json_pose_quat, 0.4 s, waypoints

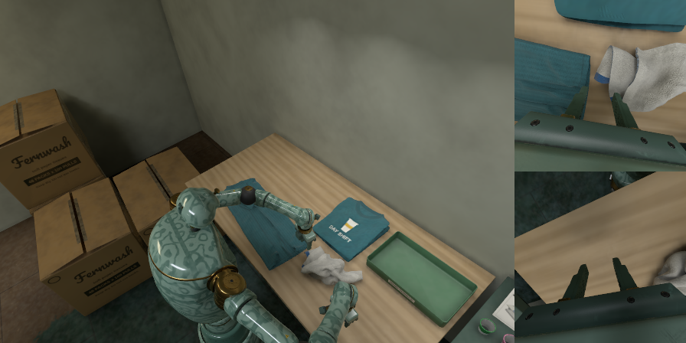R 409 -434 109, 0 0 -100, 6 100 0, 45. L 507 -65 107, 0 1 -100, -6 -100 -1, 45. Base. Camera 7 -805 1428, 29 68 -67, 85 -51 -14
{"right": {"position": [0.409, -0.434, 0.109], "rotation": [0.002, -0.028, -1.000, -0.002], "gripper": 0.045}, "left": {"position": [0.507, -0.065, 0.107], "rotation": [0.007, -1.000, 0.028, 0.000], "gripper": 0.045}, "base": [0.000, 0.000, 0.000]}

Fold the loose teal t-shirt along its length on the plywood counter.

{"right": {"position": [0.398, -0.407, 0.109], "rotation": [0.003, -0.021, -1.000, -0.003], "gripper": 0.040}, "left": {"position": [0.509, -0.059, 0.106], "rotation": [0.013, -1.000, 0.028, 0.000], "gripper": 0.040}}
